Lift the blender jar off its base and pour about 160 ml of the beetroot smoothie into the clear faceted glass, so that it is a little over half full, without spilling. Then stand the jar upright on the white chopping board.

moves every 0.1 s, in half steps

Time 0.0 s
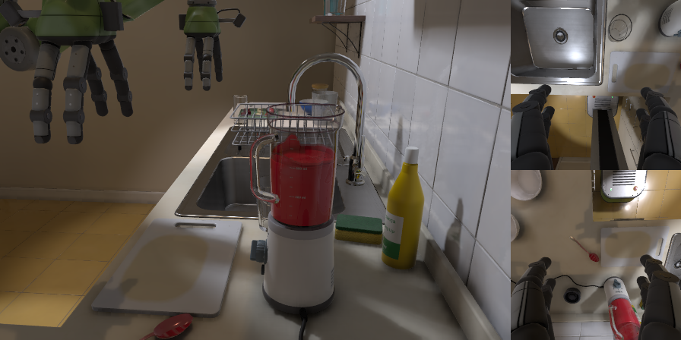C518 R447525378500600500509500600126t518426647i518574647m482574647r482426647e378490399 L472525478500600500491500400126t518574647i518426647m482426647r482574647e401488497

R496498503 L496498503
R500498500496498501500t500504500i500497500m500497500r500503500
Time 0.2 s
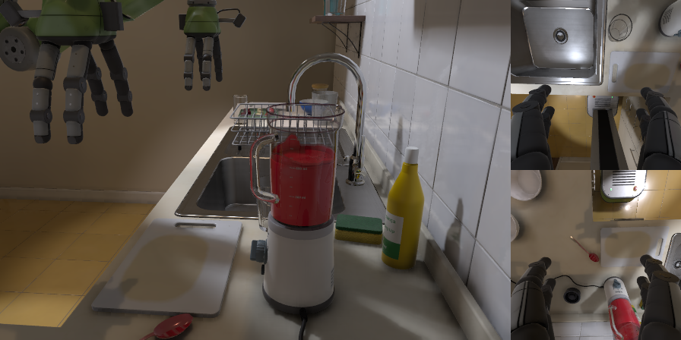C518 R447525378500600500509500600126t518426647i518574647m482574647r482426647e378490399 L472525479500600500491500400126t518574647i518426647m482426647r482574647e401488497

R504500497492494499500t500507502i500489503m500489503r500511503
R513498494481486497500t500502500i500498500m500498500r500502500
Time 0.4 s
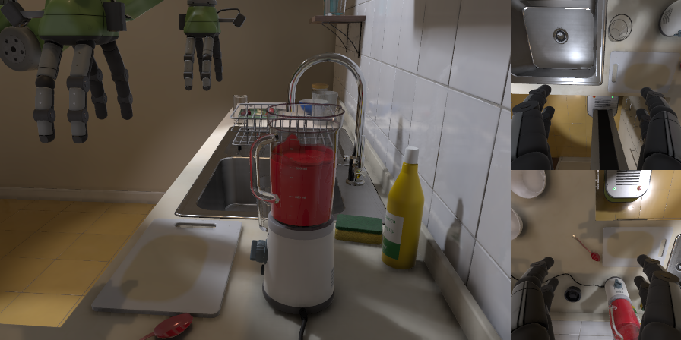C518 R448525377500600496506504600120t518431648i518568648m482568648r482432648e378490400 L472525479500600500491500400126t518574647i518426647m482426647r482574647e401488497

R523496492469476497500t500503501i500495502m500495502r500505502
R535496489457468496500t500513502i500481503m500481503r500519503
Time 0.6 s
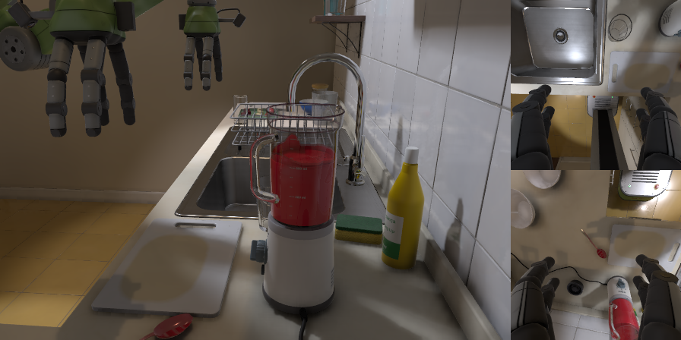C518 R452524375502599483496517598118t518432648i518566649m482566649r482434649e380492402 L472524478500600500491500400126t518574647i518426647m482426647r482574647e401488497

R544496485448462494500t500501500i500499500m500499500r500501500
R550496484444460492500t500507501i500489501m500489501r500511501
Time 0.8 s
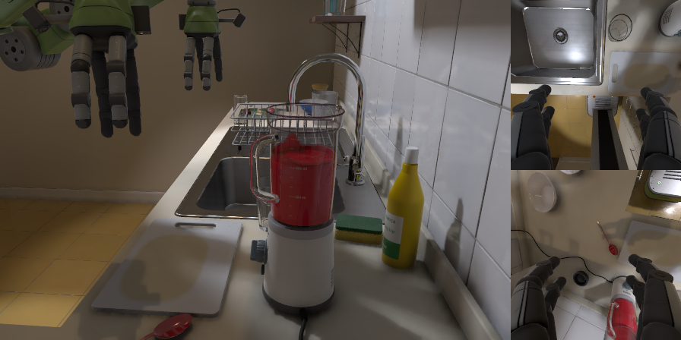C518 R457524373508593465483536592107t518437649i518560650m482560650r482440650e381496405 L472525479500600500491500400126t518574647i518426647m482426647r482574647e401488497

R554496482444460490500t500493497i500512496m500512496r500488496
R556498481444460488500t500494498i500510497m500510497r500490497
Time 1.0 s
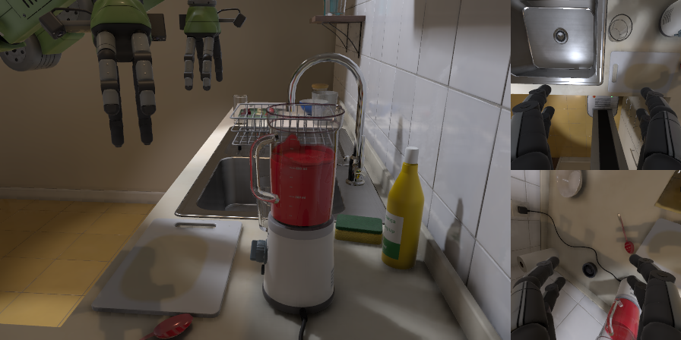C518 R464524370517584449471554579110t518435648i518562649m482562649r482438649e382501408 L472525479500600500491500400126t518574647i518426647m482426647r482574647e401488497

R560502481443460486500
R560504483443462484500
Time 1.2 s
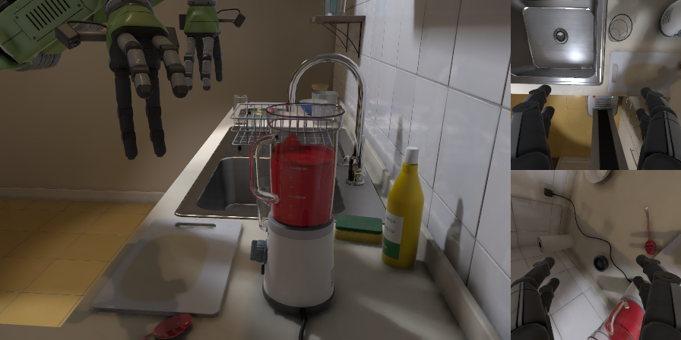C518 R471524368529571436464570562121t518431647i518568647m482568647r482432647e382508411 L472525479500600500491500400126t518574647i518426647m482426647r482574647e401488497

R561506487443462484500
R559506489443460482500
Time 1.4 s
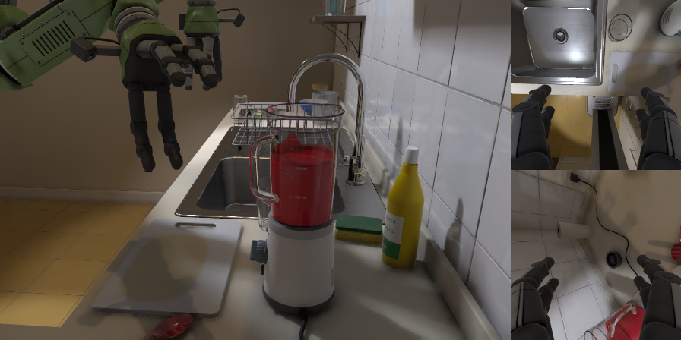C518 R478524366542555428461583540122t518431647i518569647m482569647r482431647e380515413 L472525479500600500491500400126t518574647i518426647m482426647r482574647e401488497

R558506493442460480500
R552504496444460480500
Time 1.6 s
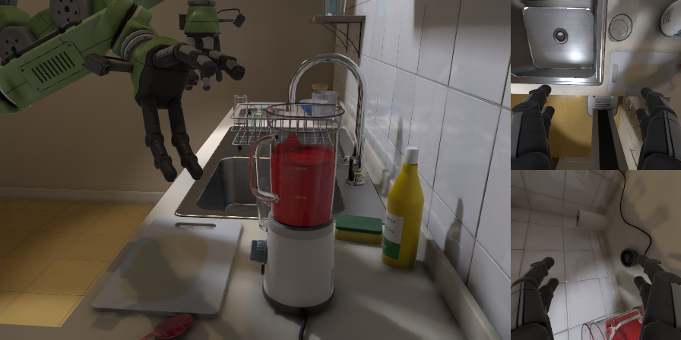C518 R485524365556537425462591517122t518431647i518569647m482569647r482431647e377522413 L472525479500600500491500400126t518574647i518426647m482426647r482574647e401488497

R546502499444458480500
R539502502447456482500
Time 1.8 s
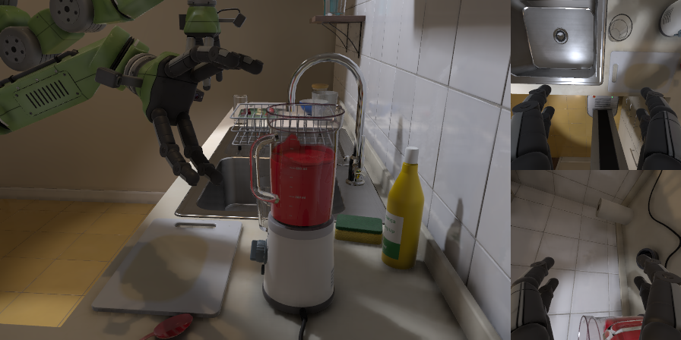C518 R490523365569518429467594493122t518431647i518569647m482569647r482431647e373529413 L472525479500600500491500400126t518574647i518426647m482426647r482574647e401488497

R533502505447454484500
R524502509449452485500
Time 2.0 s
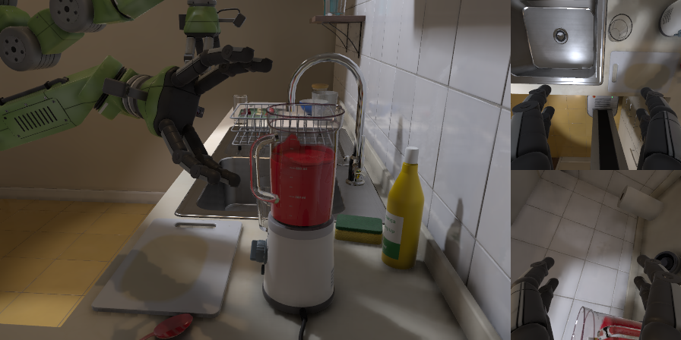C518 R494523366580502440475592470122t518431647i518569647m482569647r482431647e369534411 L472525479500600500491500400126t518574647i518426647m482426647r482574647e401488497

R514502512450450489500
R502504516448450492500
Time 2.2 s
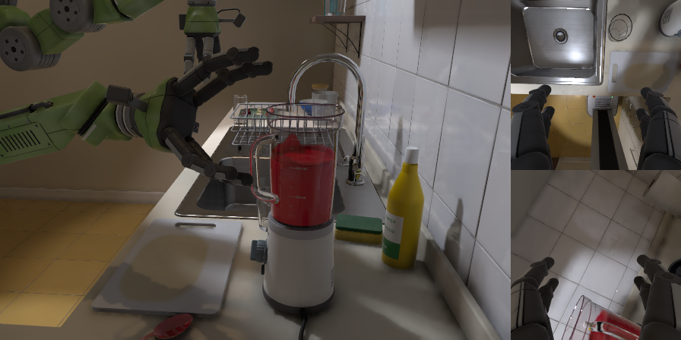C518 R496523368589490456485585450122t518431647i518569647m482569647r482431647e365538409 L472525479500600500491500400126t518574647i518426647m482426647r482574647e401488497

R493504519448452494500
R483510523449454496500
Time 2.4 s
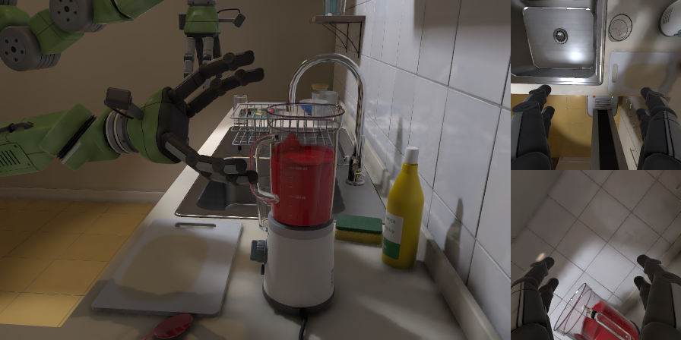C518 R496523371595481475497574433122t518431647i518569647m482569647r482431647e362540407 L472525479500600500491500400126t518574647i518426647m482426647r482574647e401488497

R477512524447454498500
R476522526443456501500
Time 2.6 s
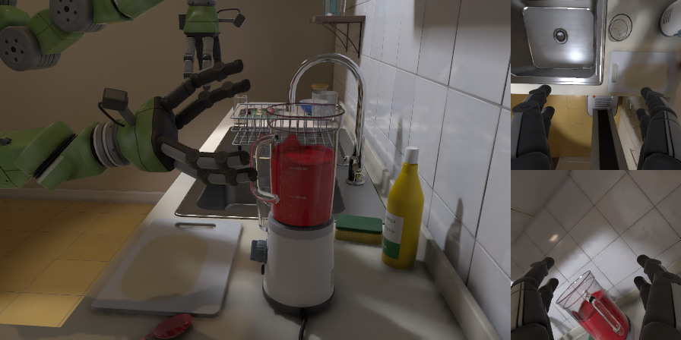C518 R493525375597478495509559420122t518431647i518569647m482569647r482431647e359541404 L472525479500600500491500400126t518574647i518426647m482426647r482574647e401488497

R476530526442460503500
R477540524442462505500
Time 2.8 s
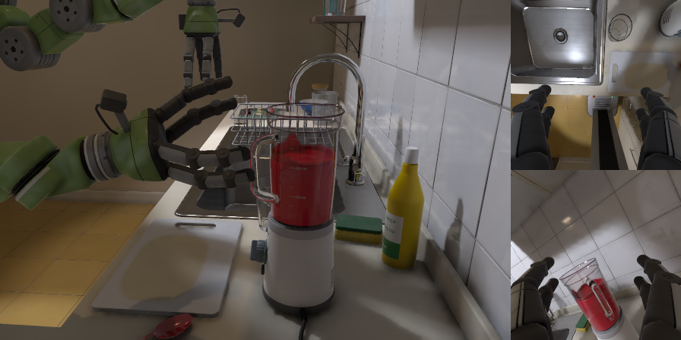C518 R491529378597480513520541411122t518431647i518569647m482569647r482431647e359542402 L472525479500600500491500400126t518574647i518426647m482426647r482574647e401488497

R479548519440464507500
R480552515444468506500
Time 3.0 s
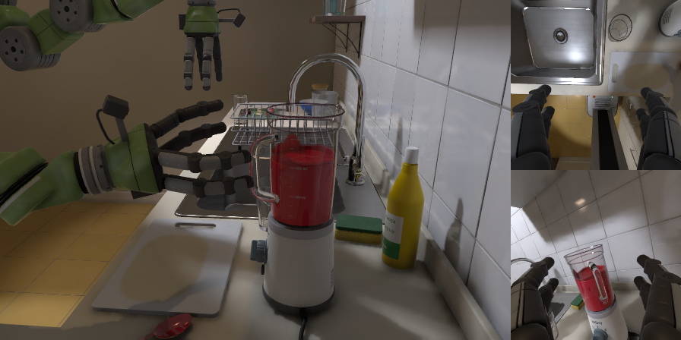C518 R489535381595487528531522407122t518431647i518569647m482569647r482431647e360542399 L472525479500600500491500400126t518574647i518426647m482426647r482574647e401488497

R483550511451472508500
R487540506462480506500
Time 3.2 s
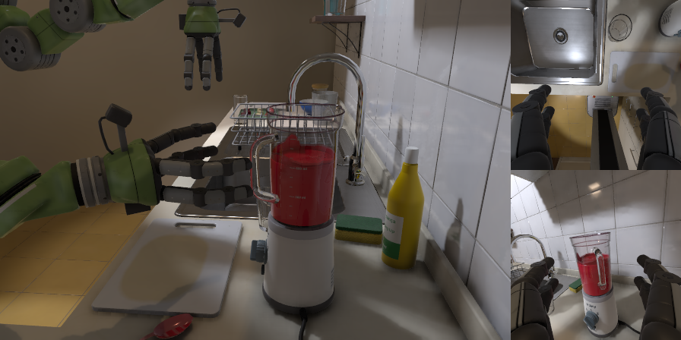C518 R488540382592495539539507408122t518431647i518569647m482569647r482431647e362541396 L472525478500600500491500400126t518574647i518426647m482426647r482574647e401488497

R488526504474486504500
R492514503486492504500
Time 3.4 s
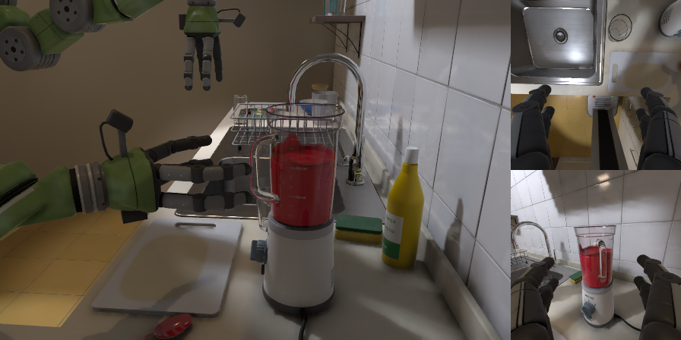C518 R487543382590499543543501410122t518431647i518569647m482569647r482431647e363541395 L472525478500600500491500400126t518574647i518426647m482426647r482574647e401488497

hold
hold
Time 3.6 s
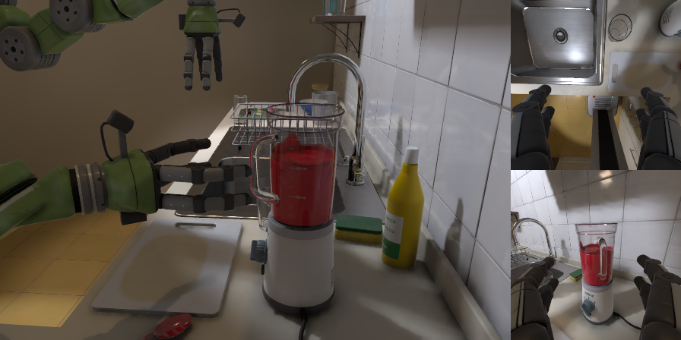C518 R487543382590500543543500410122t518431647i518569647m482569647r482431647e363541394 L472525478500600500491500400126t518574647i518426647m482426647r482574647e401488497

R496498503
hold
R500500502
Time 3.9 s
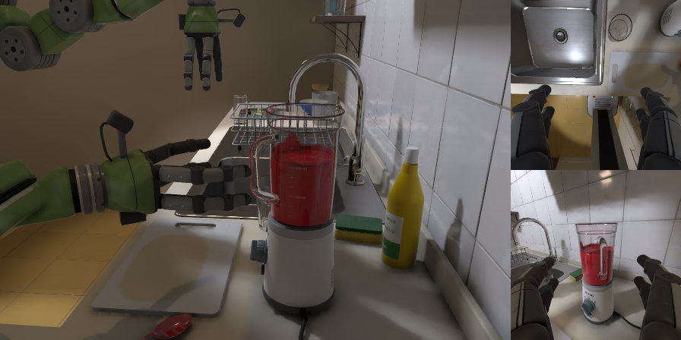C518 R487544382590500543543500410122t518431647i518569647m482569647r482431647e363541394 L472525479500600500491500400126t518574647i518426647m482426647r482574647e401488497

R509502507
R520508513
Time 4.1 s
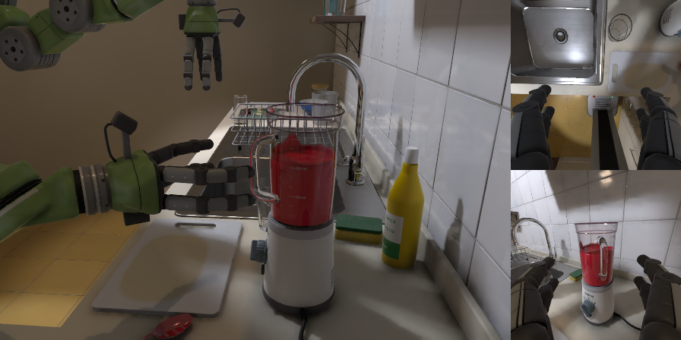C518 R488544383590500543543500410122t518431647i518569647m482569647r482431647e364541394 L472524478500600500491500400126t518574647i518426647m482426647r482574647e401488497

R538516523
R555522530500498500500
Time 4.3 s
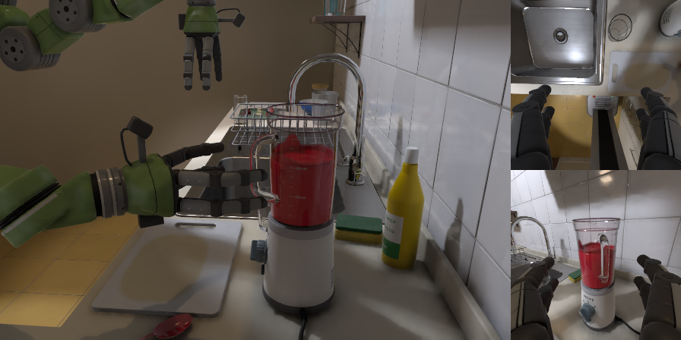C518 R493546386590500544544500410122t518431647i518569647m482569647r482431647e367540394 L472524478500600500491500400126t518574647i518426647m482426647r482574647e401488497

R564524535
R568522536t500504500i500497500m500497500r500503500
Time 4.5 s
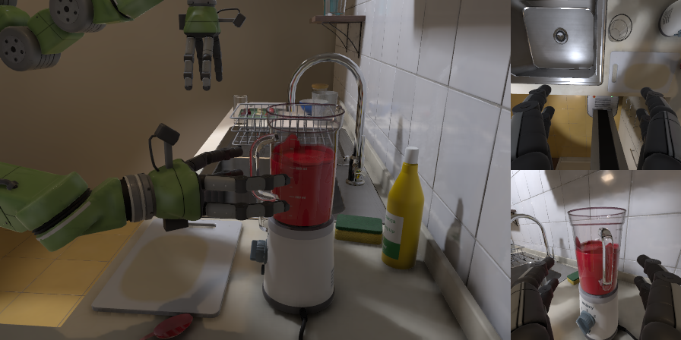C518 R501549389590500544544500410122t518431647i518569647m482569647r482431647e373538393 L472525478500600500491500400126t518574647i518426647m482426647r482574647e401488497

R568518536t500506500i500496500m500496500r500504500
R562512535i500496500m500496500r500504500
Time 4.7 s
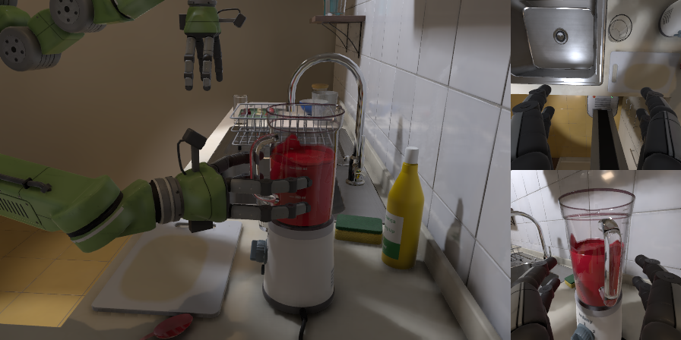C518 R508551393590500544544500410114t518436647i518566647m482566647r482434647e380535393 L472525478500600500491500400126t518574647i518426647m482426647r482574647e401488497

R551508531i500496500m500496500r500504500
R538504525t500501500i500496500m500496500r500504500
